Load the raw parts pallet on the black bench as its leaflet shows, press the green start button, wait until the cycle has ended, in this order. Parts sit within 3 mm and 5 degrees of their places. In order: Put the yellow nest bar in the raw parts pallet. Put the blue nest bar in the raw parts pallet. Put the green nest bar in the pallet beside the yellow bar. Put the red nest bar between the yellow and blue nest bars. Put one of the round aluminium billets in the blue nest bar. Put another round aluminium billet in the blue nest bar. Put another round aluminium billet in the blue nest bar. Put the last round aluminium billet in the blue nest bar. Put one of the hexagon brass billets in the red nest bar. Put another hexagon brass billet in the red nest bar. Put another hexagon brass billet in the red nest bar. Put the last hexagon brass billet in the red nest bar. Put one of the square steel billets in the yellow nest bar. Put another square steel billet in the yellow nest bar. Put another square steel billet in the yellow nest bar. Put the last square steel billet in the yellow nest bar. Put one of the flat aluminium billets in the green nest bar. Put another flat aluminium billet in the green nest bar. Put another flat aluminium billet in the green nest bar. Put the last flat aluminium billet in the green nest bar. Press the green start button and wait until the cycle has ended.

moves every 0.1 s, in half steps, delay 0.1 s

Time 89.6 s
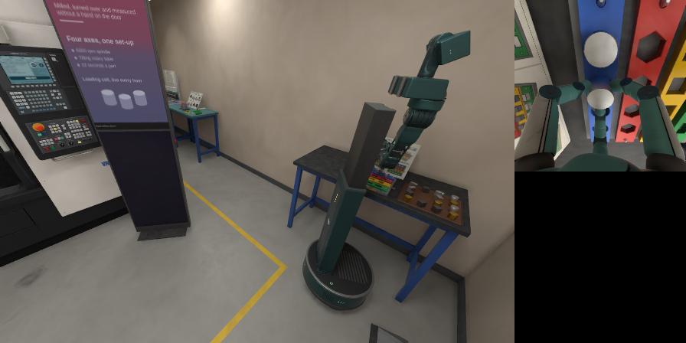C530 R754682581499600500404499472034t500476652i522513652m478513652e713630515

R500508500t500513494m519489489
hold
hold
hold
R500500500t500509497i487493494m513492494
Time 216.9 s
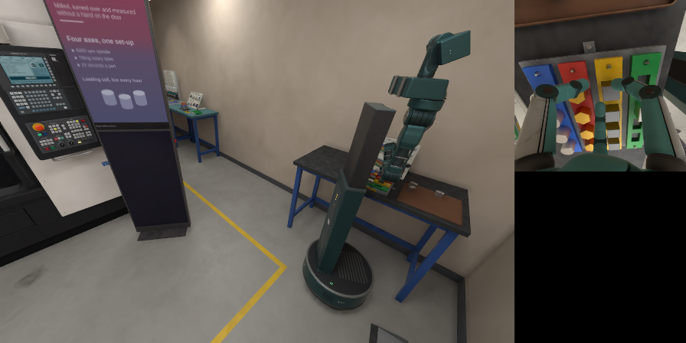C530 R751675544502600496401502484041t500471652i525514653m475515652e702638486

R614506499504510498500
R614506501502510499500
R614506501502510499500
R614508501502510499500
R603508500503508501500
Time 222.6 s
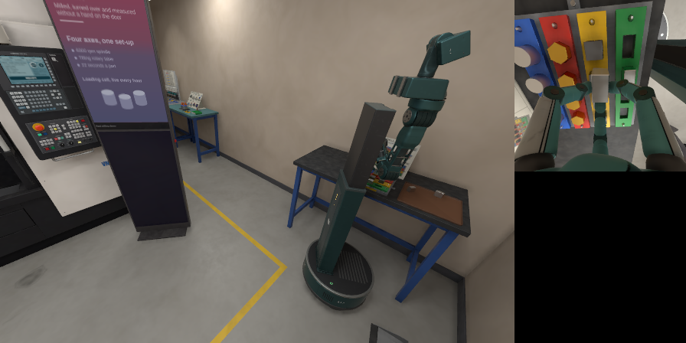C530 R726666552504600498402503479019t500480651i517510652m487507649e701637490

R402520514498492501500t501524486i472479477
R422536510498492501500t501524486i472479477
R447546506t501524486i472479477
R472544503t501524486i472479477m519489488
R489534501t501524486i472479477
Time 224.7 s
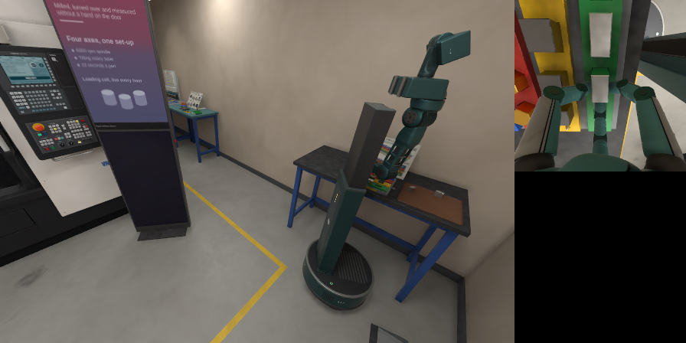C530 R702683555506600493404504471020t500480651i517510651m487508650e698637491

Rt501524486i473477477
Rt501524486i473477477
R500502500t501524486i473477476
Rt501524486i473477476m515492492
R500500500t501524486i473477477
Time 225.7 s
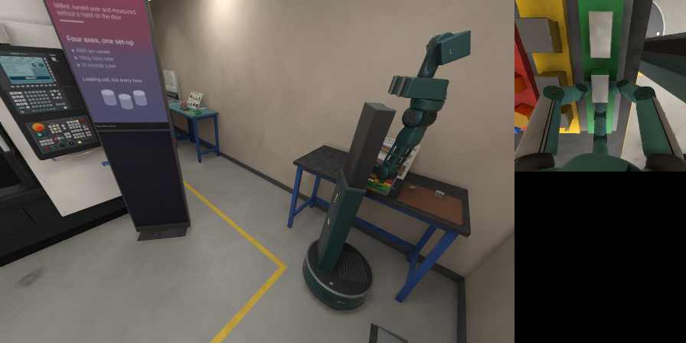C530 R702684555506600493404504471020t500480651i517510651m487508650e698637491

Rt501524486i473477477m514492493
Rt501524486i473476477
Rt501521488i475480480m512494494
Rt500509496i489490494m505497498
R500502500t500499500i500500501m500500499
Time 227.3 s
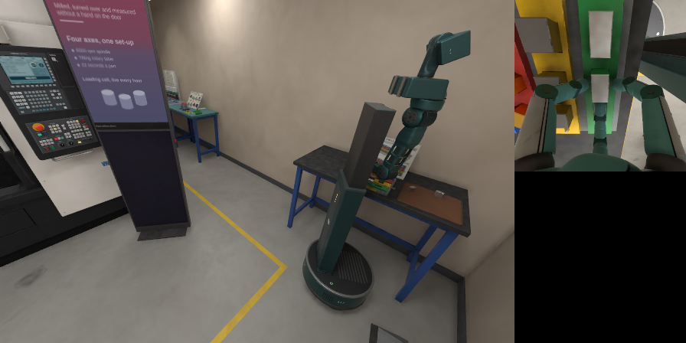C530 R702684555506600493404504471040t500471652i525515652m477513652e698637491

R502452499
R513450495m499500500
R529464490501502502500
R553480485m501500500
R572490479503504501500
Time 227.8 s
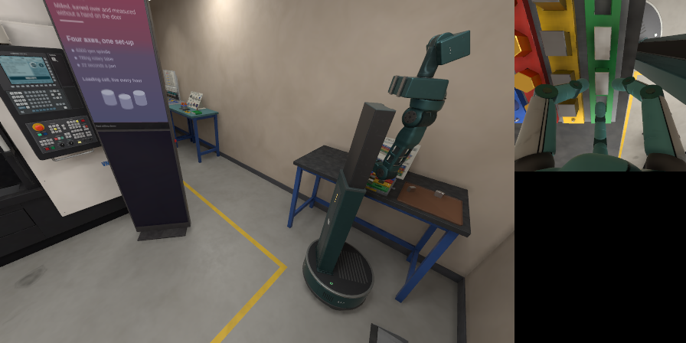C530 R706674554506600494404504472042t500471652i525515652m474515653e699637490

R589496473503506501500
R601500469502506499500
R605502469502506499500
R606504467502506499500
R607504468502506499500
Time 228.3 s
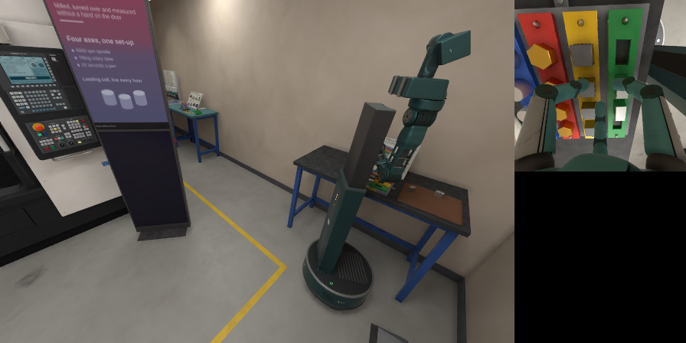C530 R729674547504600495403503476041t500471652i525515652m475514653e700638484

R605504469502506499500
R605504469502506499500
R607504468502506499500
R609504467502506499500
R607504468
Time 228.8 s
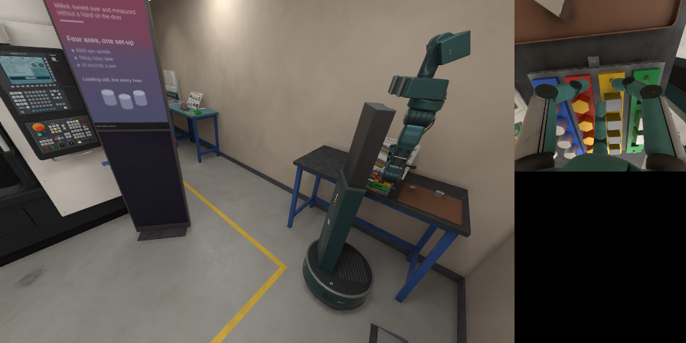C530 R757675538503600497402502482041t500471652i525515652m475514653e702638485

R608504470499506498500
R608504470502506499500
R605504469502506499500
R607504468502506499500
R607504468500506500500
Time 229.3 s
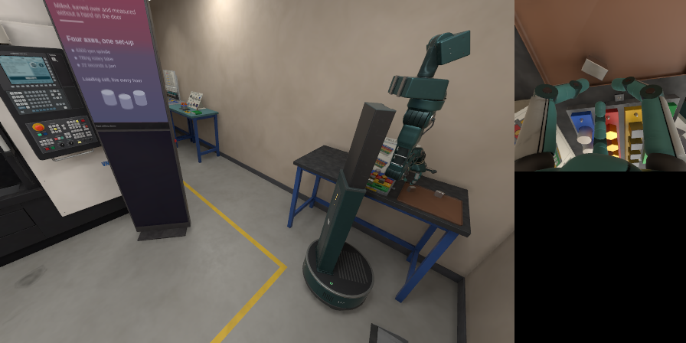C530 R785676530502600498401501487041t500471652i525515652m475514653e714636492

R607504468502506499500
R606504471502506499500
R605504469502506499500
R596504472502506499500
R582506476
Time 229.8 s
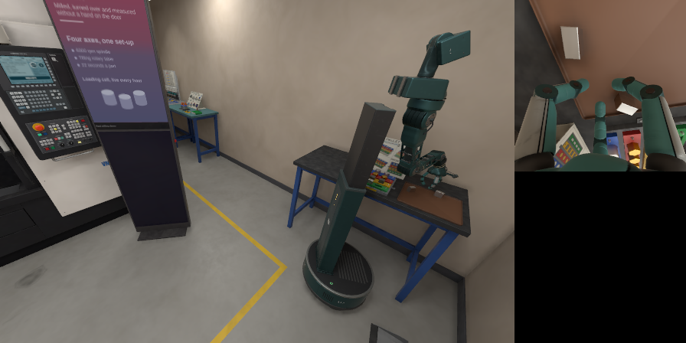C530 R813677521500600499400500492041t500471652i525515652m475514653e734629496

R563508482500504500500
R544510489
R522508495
R508504498502500499500
hold
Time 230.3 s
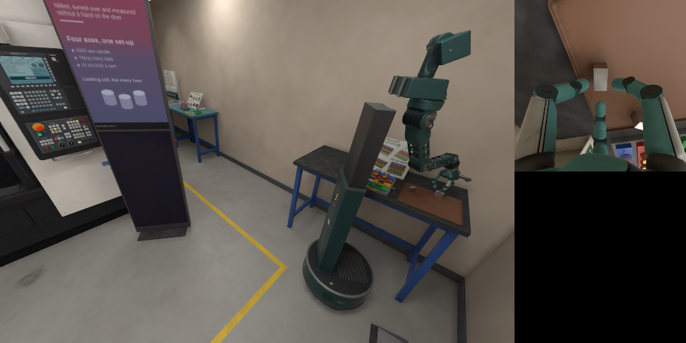C530 R828679517500600499400500495041t500471652i525515652m475514653e747622497

hold
hold
R498504501
R498508501
R500512500
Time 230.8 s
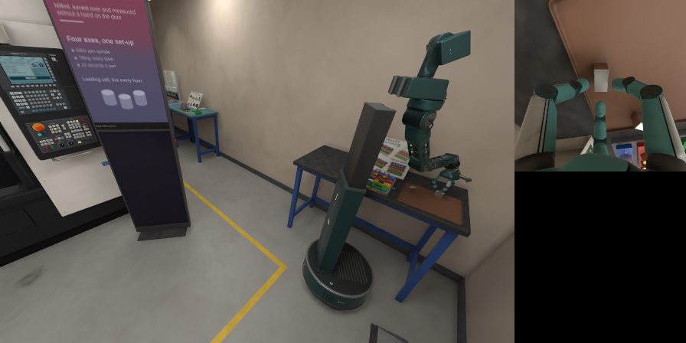C530 R828680517500600500400500495041t500471652i525515652m475514653e747622497

R500512500
R499512498
R499512498
R500512500
R500510500
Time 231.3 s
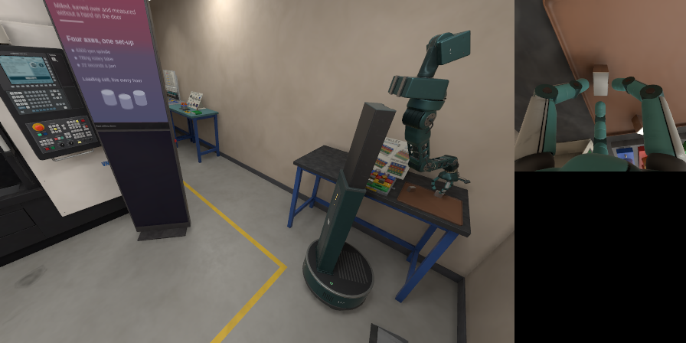C530 R828683517500600500400500495041t500471652i525515652m475514653e747622497

R500510500
R500512500
R500512500
R500512500499502498500
R500508500
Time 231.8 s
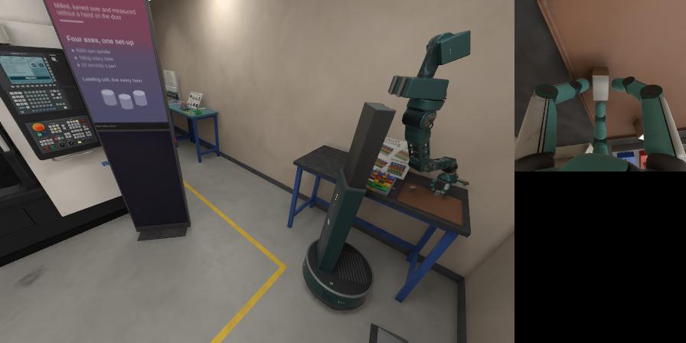C530 R828686517500600500400500495041t500471652i525515652m475514653e747622497

R497504499
hold
hold
hold
Rt500504501i495497500m505497500
Rt500510501i490494500m510494500
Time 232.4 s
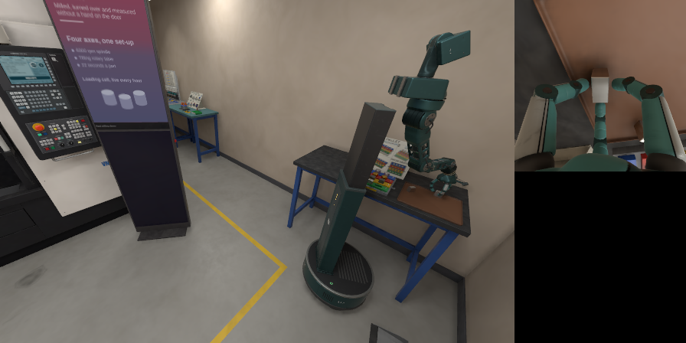C530 R828687516501600500400501496041t500471652i525515652m475514653e747622497

Rt500511500i490494500m511494500
Rt500513500i489494500m511494500
Rt500505497i494496496m506497496
Rt500513492i482490488m516491489
Rt500522486i472484479m525486480
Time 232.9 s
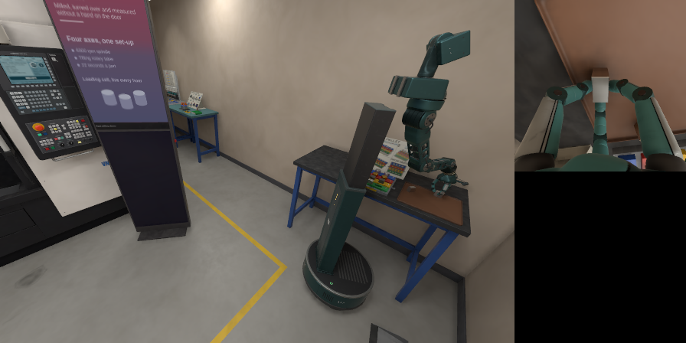C530 R828687517501600500400501496024t500479654i518511654m484509653e747622497

Rt500518490i478487486m518490488
R500490500m515491491
R498470501i479487487m514492492
R490448507500498500500i479487487
R478432518
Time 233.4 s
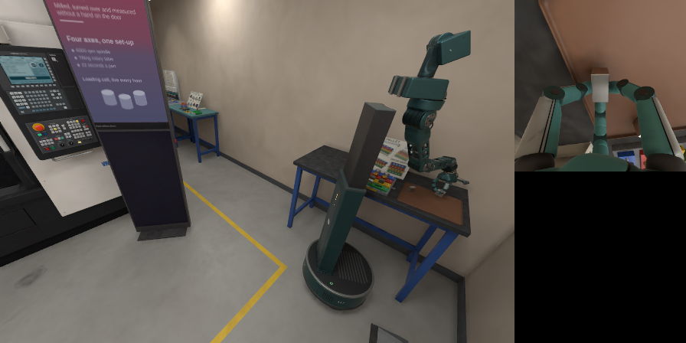C530 R827683517501600500400501496020t500480652i517510652m487507650e746623497

R460434531500498500500t500519490i476485485m517491490
R437444548499496498500t500522488i474483482m519489488
R421462556497496499500t500524486i471482479m522487485
R412478560498496501500i471482479
R409490559499494503500i472481479m521488486
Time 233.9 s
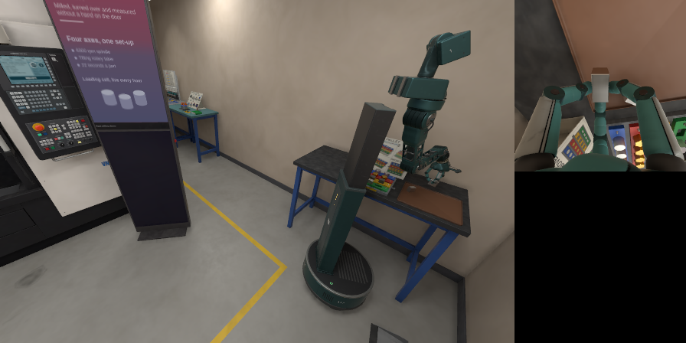C530 R813669527502600499400502493019t500481651i517510652m488507649e737627499

R406496558i471481479
R405498557500494500500i471481479
R404496553500494500500i472481479
R402496550500494500500i472481479
R401496548498496501500i472480479
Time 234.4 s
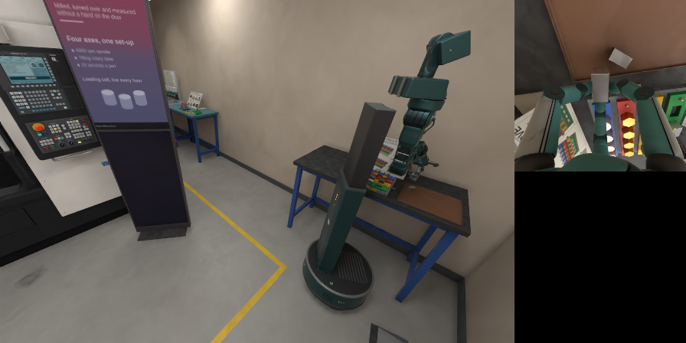C530 R788668542503600499401502488019t500481651i517510652m488507649e723633501

R401496543498496501500i472480478m520489487
R400496541501494502500t501524487i472480478
R398496538501494502500t501524487i472480478
R397496536498496501500i472480478
R398496533498496501500t501524486i472479478
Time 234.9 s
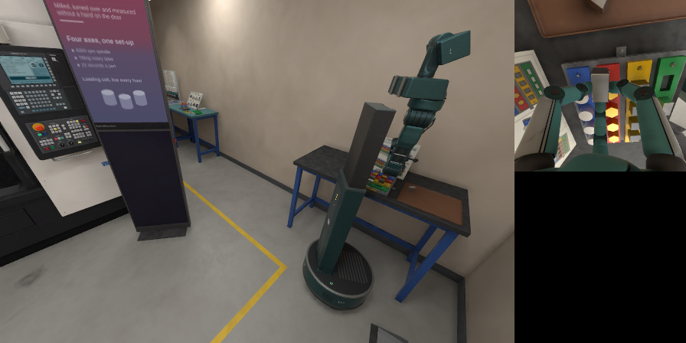C530 R761667554503600498401503484019t500481651i517510651m488507649e711635500

R396496530498494501500t501524487i472479478
R395496526t501524487i472479478m520489488
R394496524500494500500t501524486i472479477m519489488
R395496522t501524486i472479477
R394496520499494503500t501524486i472479477
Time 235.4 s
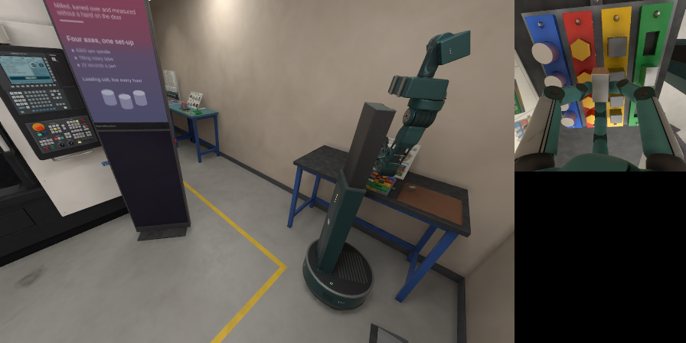C530 R733666561504600498402504479019t500481651i517510651m488507650e704636499

R392496516499494503500t501524486i472478477
R391498515498494501500t501524486i472478477m519490488
R392502512498496501500t501524486i472478477
R393510509498496501500t501524486i472478477m519490489
R407526507498496501500t501524486i472478477m518490489
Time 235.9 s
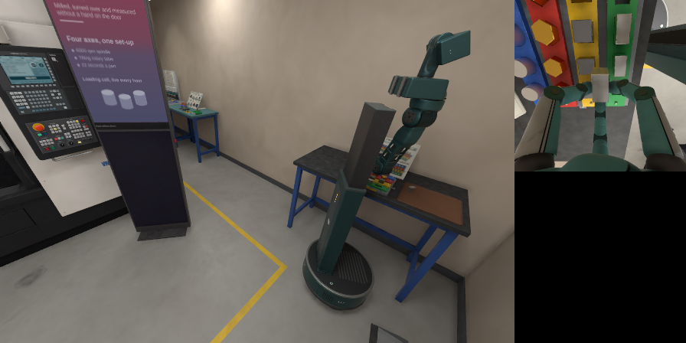C530 R705666565504600497403504475019t500481651i517510651m488507650e697635502

R428540505499496503500t501525486i472478477m518490489
R453546501499498503500t501525486i472478477m518490489
R478542500t501524486i472478477m518490489
R494530501t501524486i472478477m518490489
R500514500t501524486i472478477m518491490
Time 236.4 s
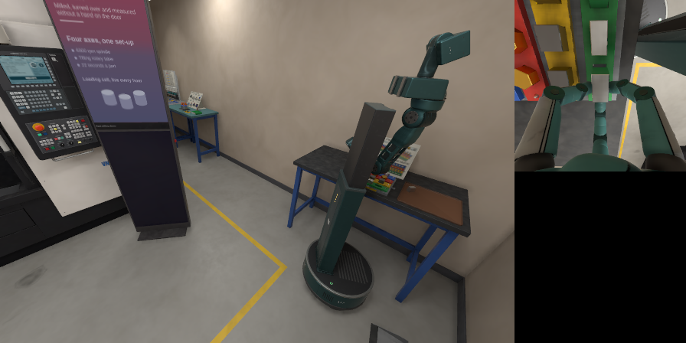C530 R691677566504600496404503473019t500481651i517510651m488507650e693635503

R500502500t501525486i472478477m517491490
Rt501525486i472477477m517491490
Rt501524486i472477477m517491490
R500502500499500498500t501524486i473478477m517491490
R501506502496498497500t501524486i473477477m517491490
R499510503496498497500t501525486i472477477m517491491
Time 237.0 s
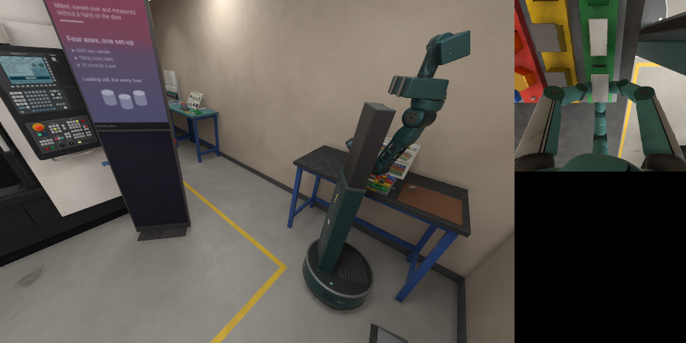C530 R691677566505600496404503472019t500481651i517510651m488507650e693635503

R499510503496500497500t501525486i472477477m516491491
R501510502t501524486i473477477
R501510502t501524486i473477477
R500512500t501524486i473477477m516492491
R499512498t501525486i473477477m516492491
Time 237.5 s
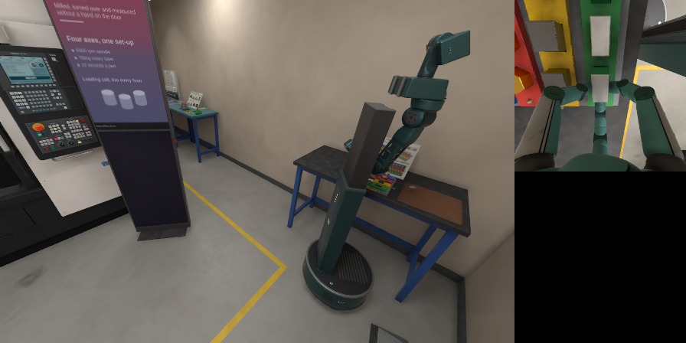C530 R691680567506600494404504472019t500481651i517510651m488507650e693635504

R500510500t501525486i473477477m516492491
R500510500t501524486i473477477m516492491
R500510500t501524486i473477477m515492491
R500510500t501524486i473477477
Rt501525486i473476477m515492492
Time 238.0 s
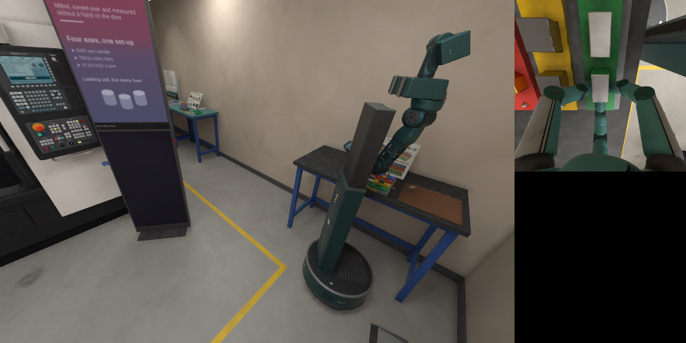C530 R691683567506600494404504472019t500481651i517510651m488507650e693635504

Rt501525486i473476477m515492492
Rt501524485i473476476m514493492
Rt501524486i473476477m514493492
Rt501515493i482486488m509495496
Rt500503499i497497498m502499499
Rt500499500i501500500m499500500
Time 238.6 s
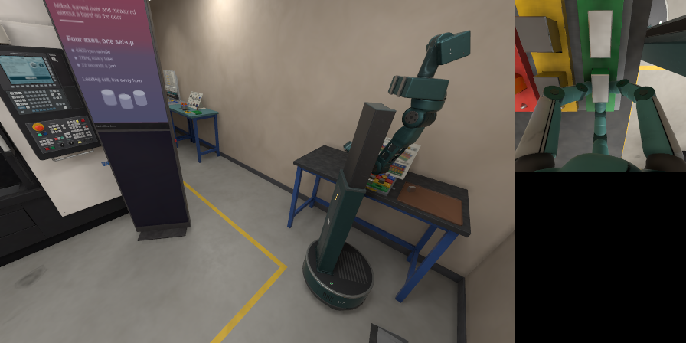C530 R691684567506600494404504472020t500480651i517510651m487507651e693635504

Rt500499500i501500500m499501500
Rt500499500i501500500m498501500
Rt500498500i501501500m498501500
Rt500493500i505503500m491505501
Rt500492500i506504500m491505501
Rt500495500i505503500m492505501
Ri502501500
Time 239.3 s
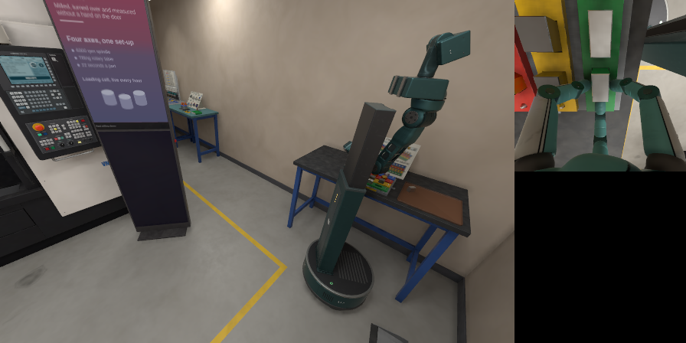C530 R691684567506600494404504472035t500472652i523513652m480511651e693635504

Rm496503501
R500498500m495503501
R500488500m495503502
R500464500m495503502
R503450505500498500500m498501501
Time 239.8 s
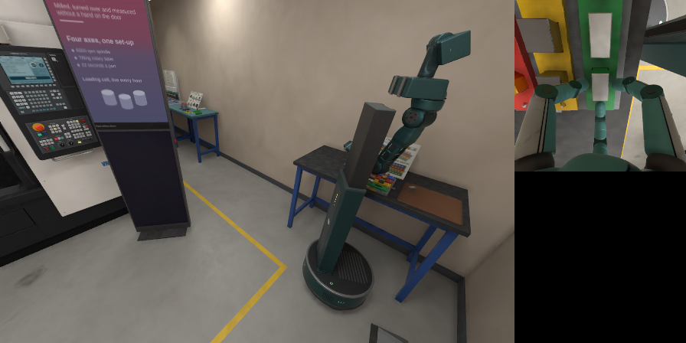C530 R691682566506600494404504472042t500471652i525515652m474515652e693635503

R513462518501492502500m501500500
R527480536502486504500
R540484552503482505500
R545484558503478505500
R545486558503478505500
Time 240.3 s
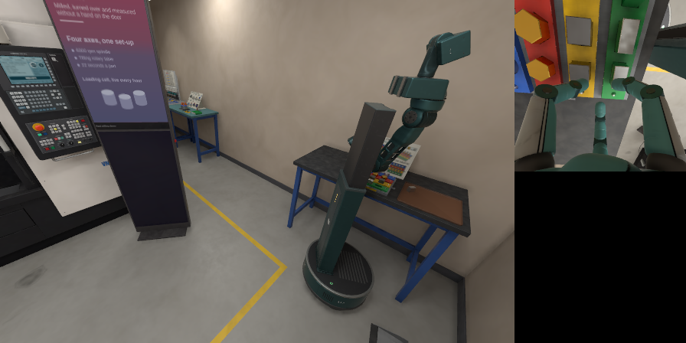C530 R697674575503600496408502462042t500471652i525515652m474515653e694634508

R540492552504480504500
R530500541506484504500
R519504524505490502500
R507502510
R501500502
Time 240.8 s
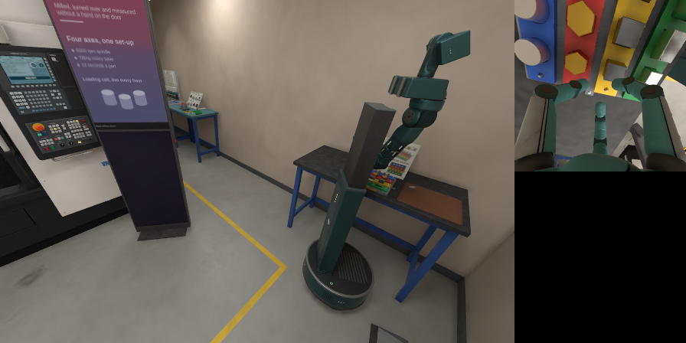C530 R705673586500600499414500449042t500471652i525515652m474515653e697632513

hold
hold
B498500497
B492500487
B482500473
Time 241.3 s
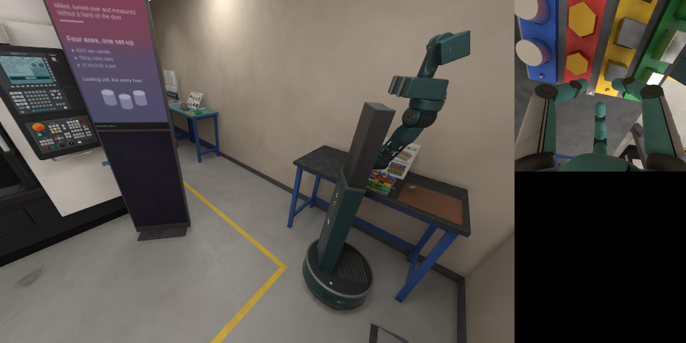C530 R706673586500600500413500450042t500471652i525515652m474515653e697632513

R498500501 B471501460
R494500501500500500500 B463501451
R494500501 B458501444
B456502439
B456502437
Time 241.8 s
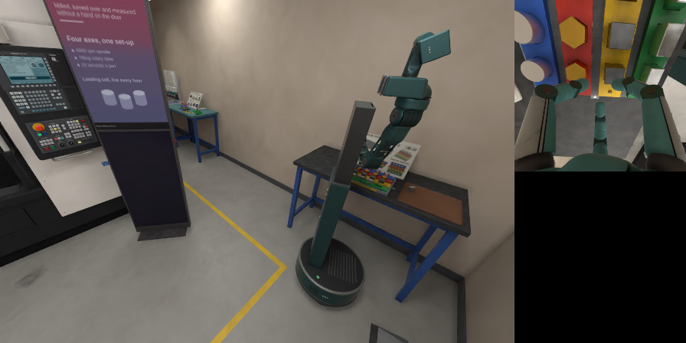C530 R707673584500600500405500468042t500471652i525515652m474515653e686632515

B461501443
B468500454
B477500466
R502500499 B487499481
B496499490
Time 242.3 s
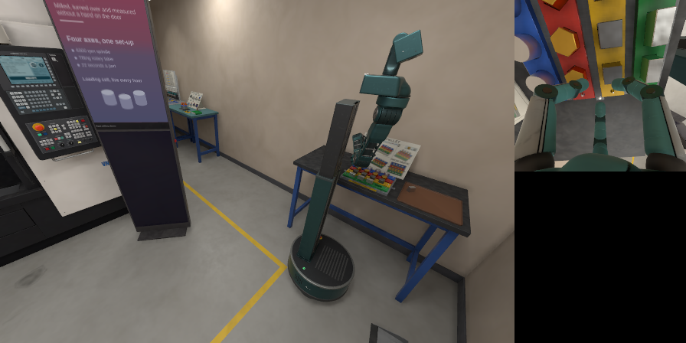C530 R708673584500600500401500485042t500471652i525515652m474515653e674632519

R504500498 B501499484
B502499468
B501499453
R500500500 B500499441
B500499432
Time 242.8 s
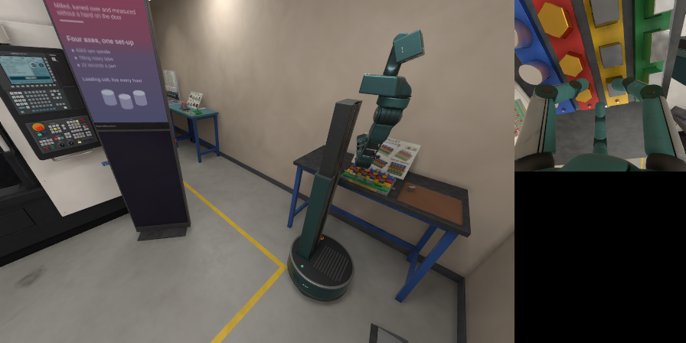C530 R716673577500600500400500495042t500471652i525515652m474515653e674632518

R500498500 B500499427
B500499425
B500499427
B500499432
B500499441
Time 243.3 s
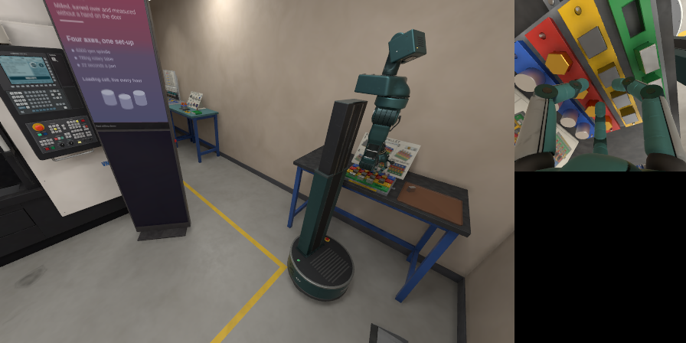C530 R734673557500600500402500522042t500471652i525515652m474515653e678632511

B500499452
R498500501 B500499466
B500499482
hold
R499500503
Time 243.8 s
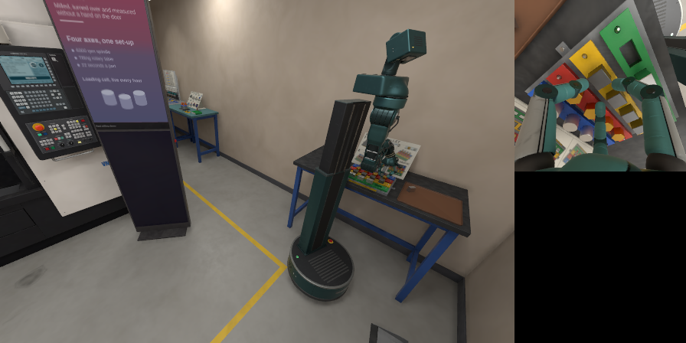C530 R740673545500600500406500534042t500471652i525515652m474515653e679632506

hold
hold
hold
hold
R517502494500496500500 B500500500
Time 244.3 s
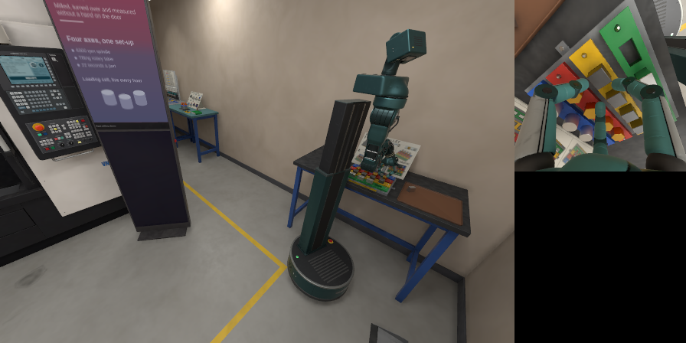C530 R740673546500600500406500534042t500471652i525515652m474515653e679632506

R536504486500490500500
R555506481500484500500
R567508477500480500500
R578510472500476500500
R588510469502474499500
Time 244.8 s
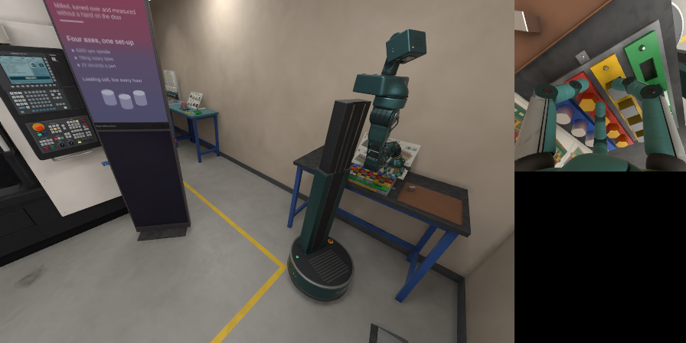C530 R752675541499600499402499522042t500471652i525515652m474515653e684631506

R591510468502474499500
R589510468501474497500
R589510468501474497500
R588510469501474497500
R578508472501478497500
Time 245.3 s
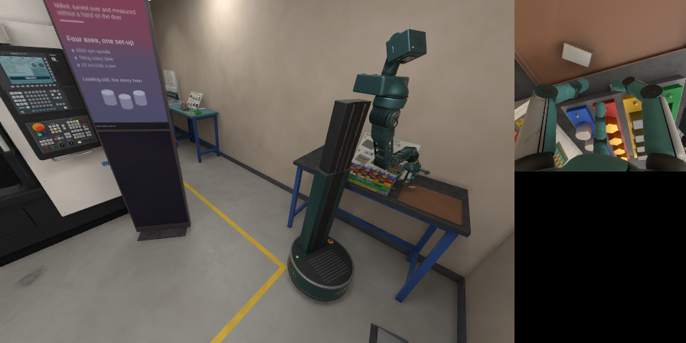C530 R776678533499600500400499498042t500471652i525515652m474515653e698625504

R567508477502480499500
R552506483500484500500
R536502486499490498500
R517500494
hold
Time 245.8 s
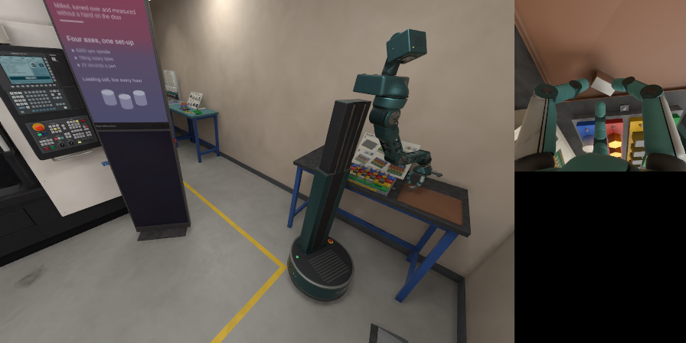C530 R790679528499600500401499484042t500471652i525515652m474515653e711616503

hold
hold
hold
R500504500
R500508500
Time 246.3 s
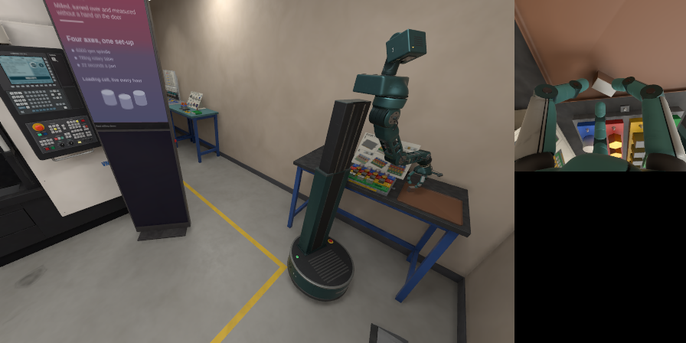C530 R790679528500600500401500484042t500471652i525515652m474515653e711616503

R500510500
R500512500
R500512500
R497512499
R500510500
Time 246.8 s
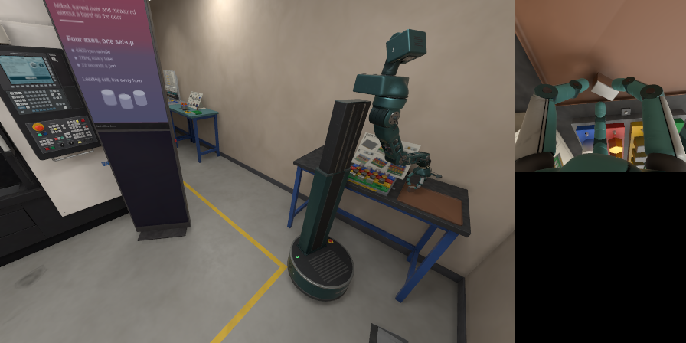C530 R790682528500600500401500484042t500471652i525515652m474515653e711616503

R500512500
R500510500
R498510501
R500512500
R500512500
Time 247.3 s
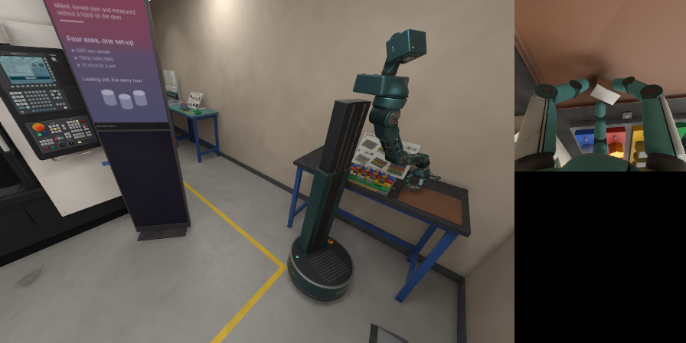C530 R790686528500600500401500484042t500471652i525515652m474515653e712615503

R500510500
R500508500502500499500
R500506500
hold
hold
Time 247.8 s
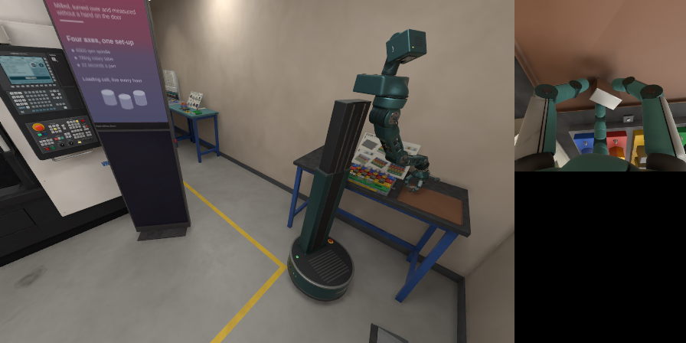C530 R790688528500600500401500484042t500471652i525515652m474515653e712615503

Rm502499499
Rt500506500i495497500m507496499
Rt500511501i491495501m511494500
Rt500511500i490494500m510494500
Rt500512500i490494500m510494500
Rt500503498i494497497m506497497
Rt500511493i482490489m518490489
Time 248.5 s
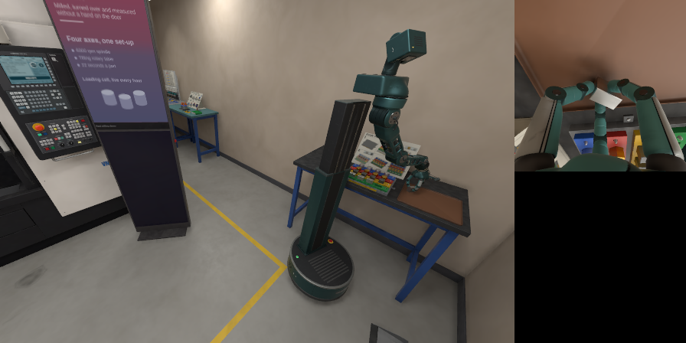C530 R790687528500600501401500484024t500481653i519511654m482510654e712615503

Rt500520487i472484479m528484479
R500498500t500522487i470483478m530483477
R496484497500502500500t500520489
R489466492501506502500t500517490
R472458480501514502500i470483479m530483478
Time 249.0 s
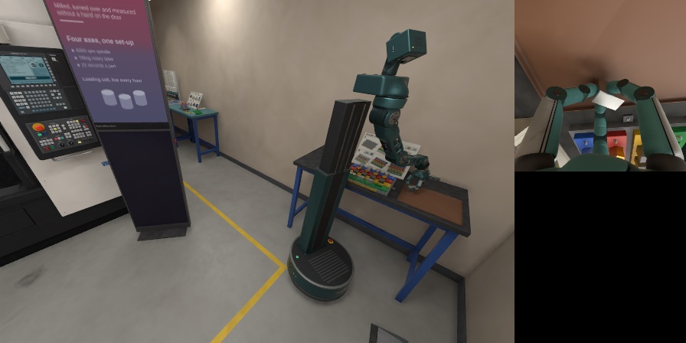C530 R790687528500600500401500484019t500486650i518510652m484509652e711616503

R452460468501522502500m530484478
R435470459501530502500
R426478459501534502500
R417486464499536503500t500515492i469484479m530484478
R413490474499536503500i469484478m530484478
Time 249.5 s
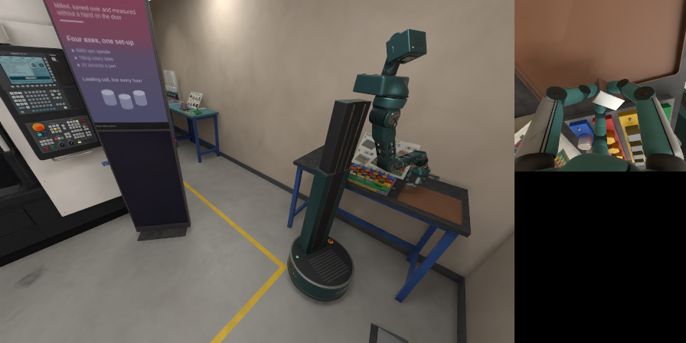C530 R777678520500600502400500506019t500486649i518510652m484509652e697626498

R411494487499536503500i469484478m530484478
R411494496500538504500i469484478m531484478
R410494507500538504500i469484478m531485478
R412494517500536504500i469485478m531485478
R413496528497536504500i469485478m531485478
